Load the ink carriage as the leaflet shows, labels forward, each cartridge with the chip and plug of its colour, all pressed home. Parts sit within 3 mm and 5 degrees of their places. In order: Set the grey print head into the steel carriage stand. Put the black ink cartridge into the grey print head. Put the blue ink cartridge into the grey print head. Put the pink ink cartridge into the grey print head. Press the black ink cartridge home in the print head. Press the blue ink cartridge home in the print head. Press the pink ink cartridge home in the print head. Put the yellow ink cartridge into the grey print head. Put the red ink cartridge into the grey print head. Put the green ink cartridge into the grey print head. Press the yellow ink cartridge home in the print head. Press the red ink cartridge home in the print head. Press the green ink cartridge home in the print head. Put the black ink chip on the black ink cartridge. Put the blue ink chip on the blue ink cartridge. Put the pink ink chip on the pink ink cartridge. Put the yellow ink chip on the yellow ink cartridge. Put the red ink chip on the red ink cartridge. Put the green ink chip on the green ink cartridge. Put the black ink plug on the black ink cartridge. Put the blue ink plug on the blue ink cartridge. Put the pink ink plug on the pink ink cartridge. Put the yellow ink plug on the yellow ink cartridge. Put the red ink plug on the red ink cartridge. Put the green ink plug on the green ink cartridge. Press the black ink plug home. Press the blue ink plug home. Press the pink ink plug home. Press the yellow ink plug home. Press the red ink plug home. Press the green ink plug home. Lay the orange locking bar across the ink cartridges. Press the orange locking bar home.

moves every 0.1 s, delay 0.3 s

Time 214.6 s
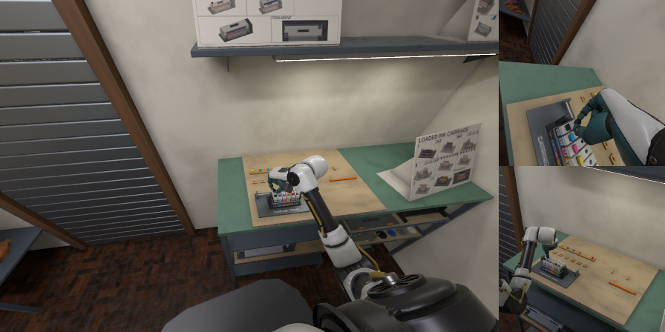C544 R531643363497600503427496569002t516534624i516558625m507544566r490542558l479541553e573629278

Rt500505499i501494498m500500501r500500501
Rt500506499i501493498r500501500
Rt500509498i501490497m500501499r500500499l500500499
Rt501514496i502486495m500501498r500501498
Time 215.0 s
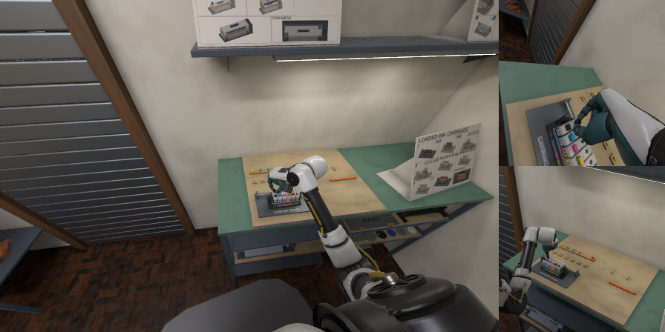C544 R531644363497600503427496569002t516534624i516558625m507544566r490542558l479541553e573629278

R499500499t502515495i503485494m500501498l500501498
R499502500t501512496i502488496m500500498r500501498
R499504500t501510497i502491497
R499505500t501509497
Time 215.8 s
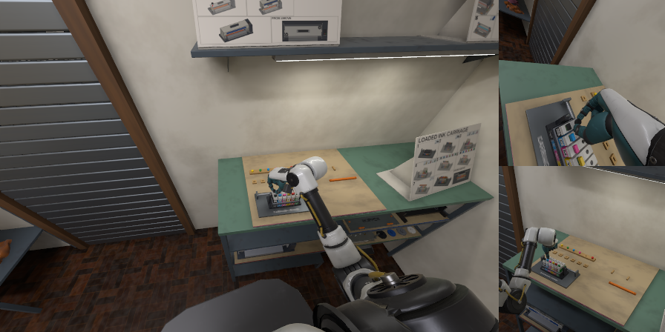C544 R531645364497600504427495569001t515535624i517557625m507545563r490543556l478542551e573630278

Rt502514495i502487495
Rt502515495i502486494
hold
Rt502516495
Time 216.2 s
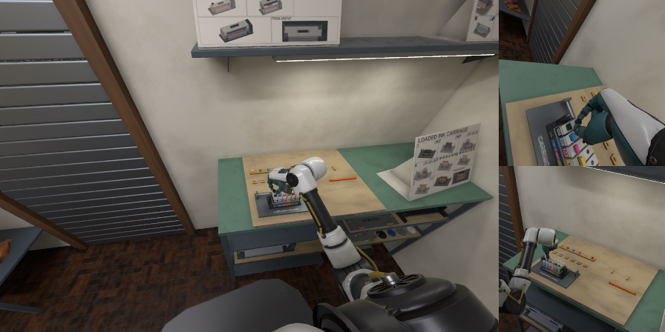C544 R531645364497600504427495569001t515535624i516557624m507545563r490543556l478542551e573630278

hold
hold
hold
R499506501
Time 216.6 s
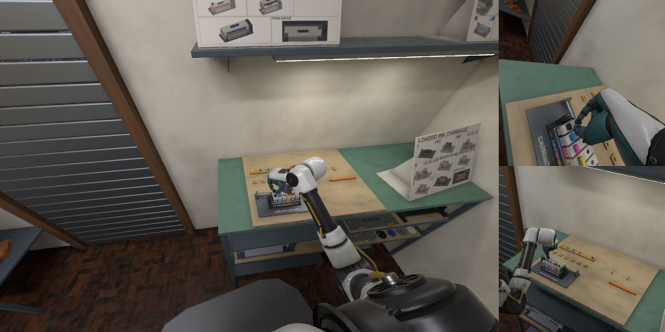C544 R531645364497600504427496569001t515535624i516557624m507545563r490543556l478542551e572630278

hold
hold
hold
hold
R498506501
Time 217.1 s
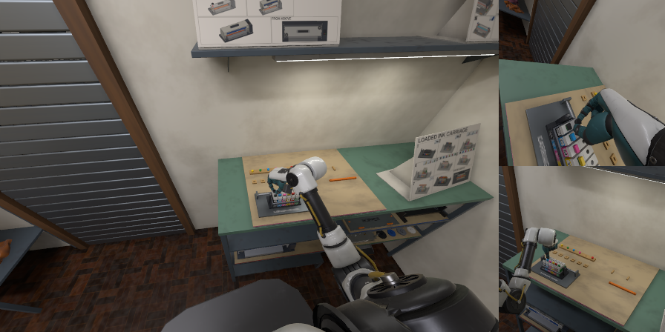C543 R531645364497600504427496569001t515535624i516556624m507545563r490543556l478542551e572630279

hold
hold
hold
hold
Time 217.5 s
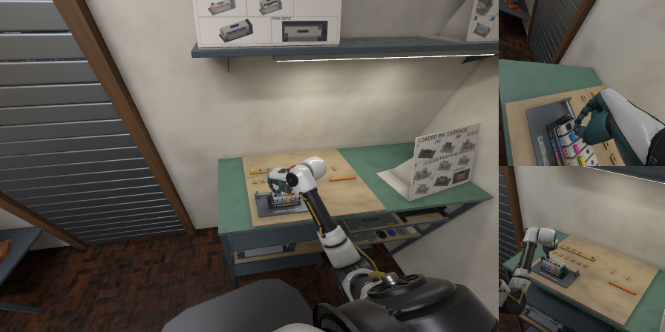C543 R531645364497600504427496569001t516534624i516556624m507545563r490543556l478542551e572630279

hold
R499494503t501515496i502488496
R500483507499501501500t501513496i502489496
R505478520500503501500t501510497i501491497
R512483533499506500500t501508498i501492498
R519491549498509499500t501504499i501496499
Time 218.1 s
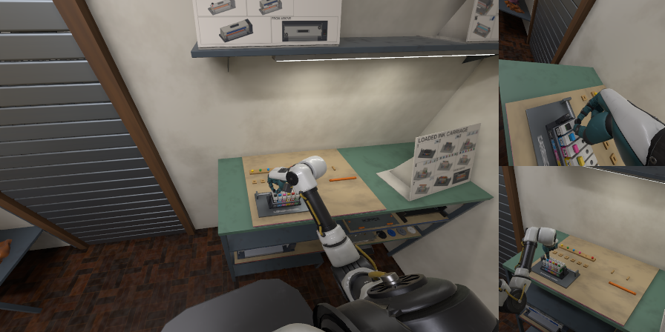C544 R531642365497600503428496569001t515535624i516557624m507545563r490543556l478542551e573629280

R523496560498511499500m500500501r500499501l500500501
R524499564499511499500m500500502
R524500562499511499500t501506498i501494498
R521507553499510499500t501507498i501493498
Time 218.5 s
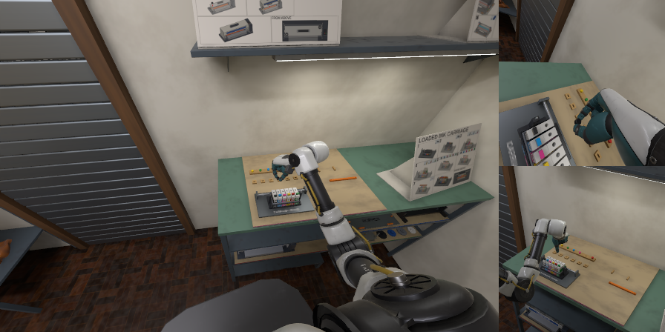C544 R537638380497600500434498575002t515534625i516558625m507545563r490543556l478542551e571624290

R517517543500508499500t501509498i501491497m500500499
R514525535500507499500t501511497i501489496r500501499
R512527529501506499500l500500499
R508529521501505499500t501509497i502491497m500500499
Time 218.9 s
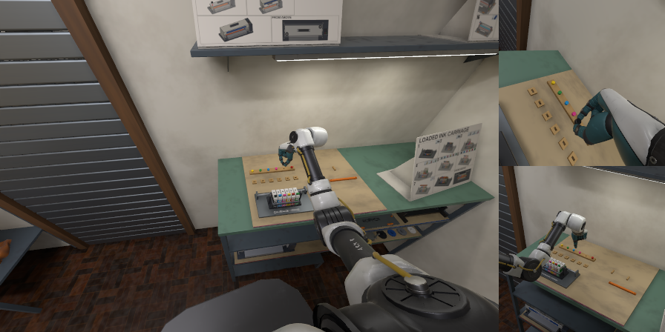C544 R548642405498600497447501585001t516534624i516557625m507545565r490542557l478542552e561611309

R506532515501503499500t501507498i501493498
R503525509
R501513503501501499500i501493498l501500500
Rt500505499i501495498m500500501l501500501
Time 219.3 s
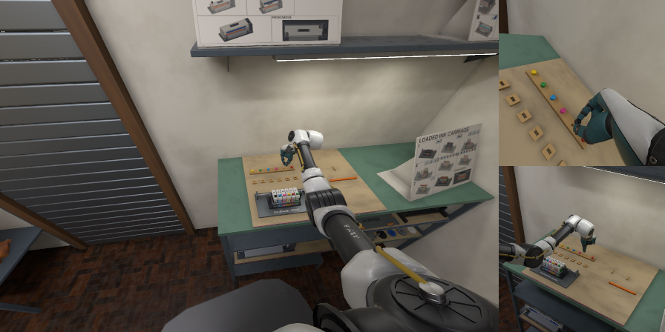C544 R552655415498600496453502588001t516535624i516557625m507545563r490543556l478542551e555602318

Rt500504499i501497499m500500502r500499502l501499502
R499498498i500497499m500500503
Ri500496499m499499503r500499503l500499502
hold
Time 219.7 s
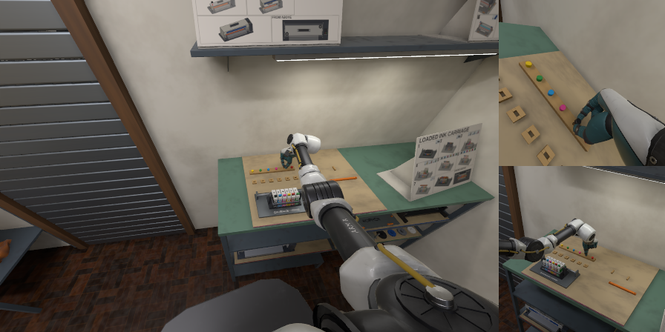C544 R552659417498600497454502589002t515534625i516558625m507545564r490543557l478541552e554600319

R500498498501500501500
R500499497502500502500
R501500497502500502500
R500500497
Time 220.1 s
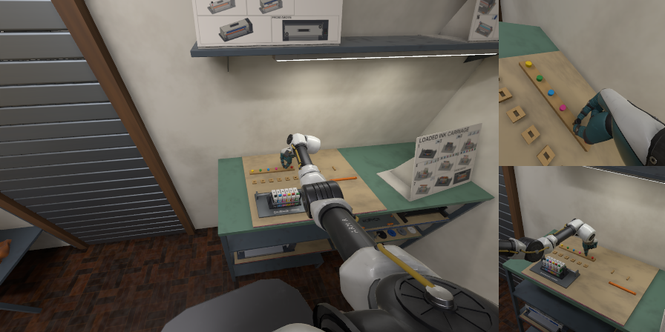C544 R552659417498600498454501589001t515534625i516558625m506544567r490542560l478540554e554600319

R500501498
R499504498
R499504498t500503499i501497499m500500502r500499501l501500501
hold
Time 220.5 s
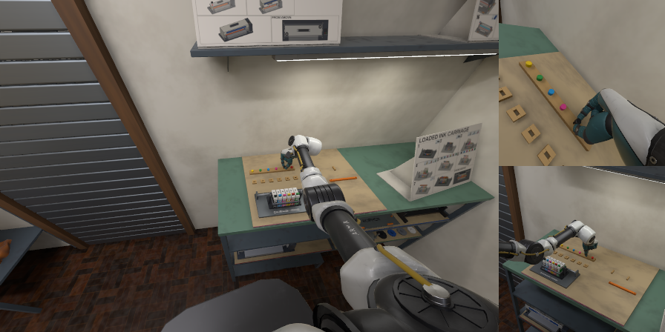C544 R553660416496600499453499589001t515534625i516558625m506544567r490542560l478540554e555601318

R499501498t500504499i501496499
R499501498t500505499i500495499
Rt500508498i500492497m500501499r499501499l500500499
Rt500509498i501492497m500500497r499501498l500501498
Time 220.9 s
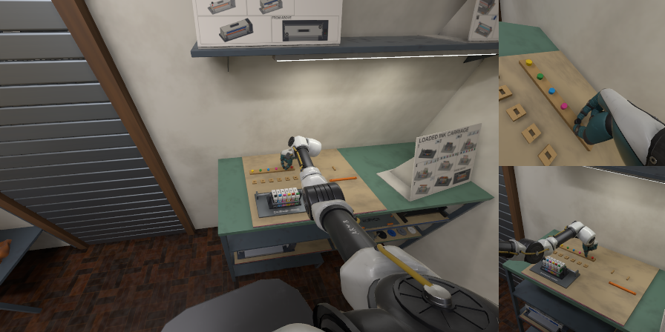C544 R553661417496600499454499589002t515534624i516558625m506543569r490541561l479540555e554601319

Rt500508498i501494498m500500498r500500498l500500498
Rt500503499i500498499m500499500r500499500l501500500
Rt500499500i500501501m500500502r500500502l500500501
Rt500497500i500503500
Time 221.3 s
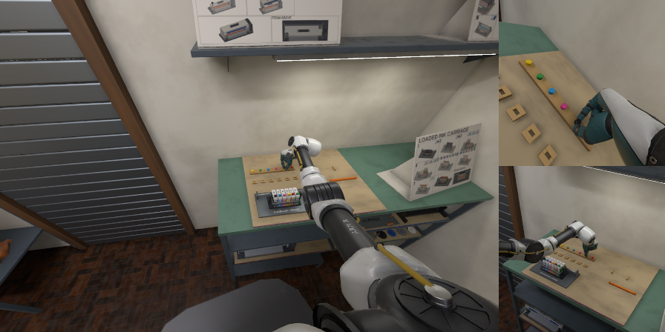C544 R553661417496600499454499589001t515534625i516557625m506544566r490541559l479541553e554600319

Rt500495500i499504500r500500501l500500501
Rt500493500i499507500m500500502r500500502l501499502
Ri499506500m500499503l501498503
Rt500493500m500499504r500500502
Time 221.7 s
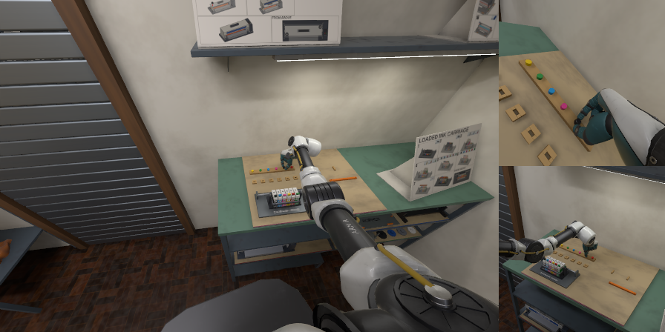C544 R553661417496600499454499589004t515533624i516560625m506544568r490541561l478541554e554600319

Rt500492501i500501500m500500502r500500502l500499502
Rt499493501m500500502r500500502l500500502
Rt499494501m500501502r500500502
Rt500500501
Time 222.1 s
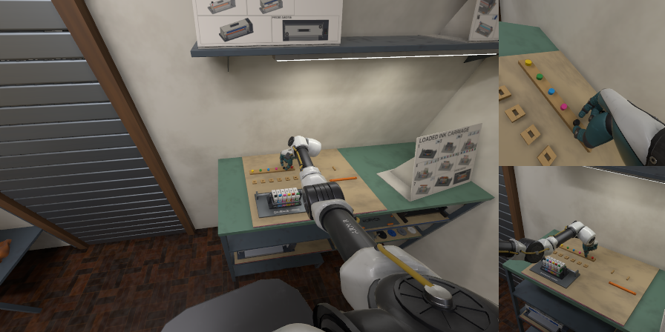C544 R553661417496600499454499589010t515529623i515565625m506543572r490541563l479539557e554601319

Rt500503500r500499501l500500501
R499493498r500499501
R499487498t500503499
R499481498t500502500
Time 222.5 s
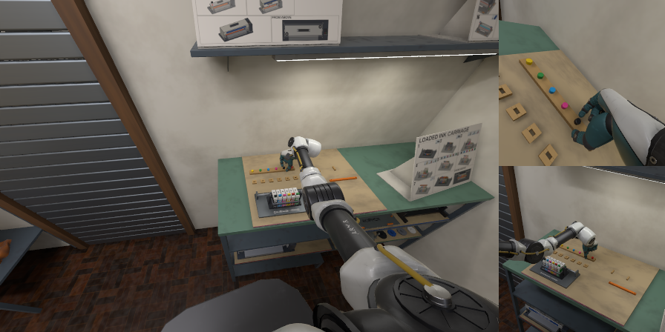C544 R553662416496600499454499589015t515525625i515566625m506544574r490541565l479539559e554601319

R499477498
R500481498
R500488498
R500494498
